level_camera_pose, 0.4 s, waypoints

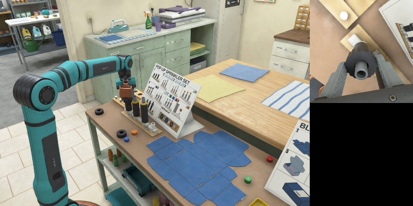R -192 678 1272, 0 100 0, 99 0 15, 53. Base. Camera 793, -2 49 87, 100 4 0
R452669568500600500599500515053 B500500500

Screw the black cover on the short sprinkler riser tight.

R452669568500600500599500515066
